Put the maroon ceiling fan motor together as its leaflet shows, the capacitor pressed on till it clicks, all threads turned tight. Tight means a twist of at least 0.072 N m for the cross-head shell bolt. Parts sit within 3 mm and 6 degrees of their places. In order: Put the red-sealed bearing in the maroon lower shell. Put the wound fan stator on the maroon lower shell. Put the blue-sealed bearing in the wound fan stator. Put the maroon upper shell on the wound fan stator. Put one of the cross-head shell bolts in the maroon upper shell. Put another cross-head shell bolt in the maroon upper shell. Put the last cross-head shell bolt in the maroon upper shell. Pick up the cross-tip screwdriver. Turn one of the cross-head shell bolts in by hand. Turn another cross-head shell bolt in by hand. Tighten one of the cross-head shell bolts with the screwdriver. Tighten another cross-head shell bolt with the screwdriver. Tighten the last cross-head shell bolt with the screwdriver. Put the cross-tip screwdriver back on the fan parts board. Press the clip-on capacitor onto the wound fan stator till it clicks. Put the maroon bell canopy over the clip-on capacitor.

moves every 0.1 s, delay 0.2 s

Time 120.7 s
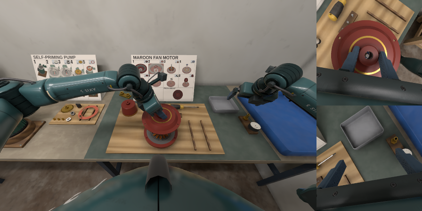C545 R601588344517587547594500465110e627559255 L505590323545588516534499406044e407546298 E500545

L499517500
L499519500
L500520499
L500519500
L500519500
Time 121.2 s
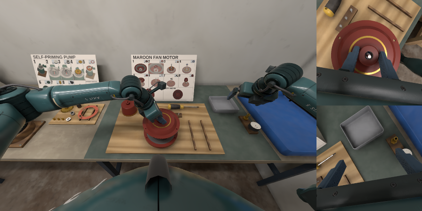C545 R601588344517587547594500465110e627559255 L505599323546588516534499406044e407551297 E500545

L499519500
L500520499
L500519499
L500517499
L499510500
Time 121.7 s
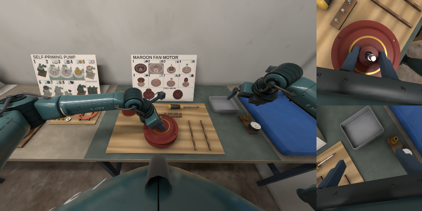C545 R601588344517587547594500465110e627559255 L505611323546588516534499406044e407557295 E500545

hold
L500500500
hold
L500500500500500501516
hold
hold
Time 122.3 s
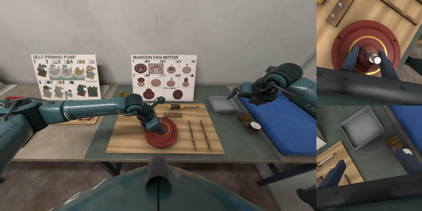C545 R601588344517587547594500465110e627559255 L505615323546587516534499406044e407558295 E500545

hold
hold
hold
L500482500
L501463500
L500456500e498476505
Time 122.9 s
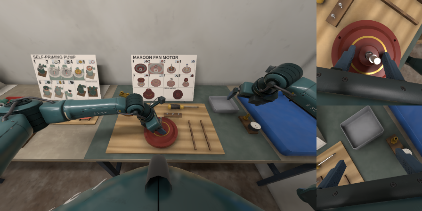C545 R601588344517587547594500465110e627559255 L505614323545588516534499406060e407557296 E500545

L500456501500499500500e499475505
L502454506500498500500
L505456513500496500466
L510468528499491500500
L514482542499486501500
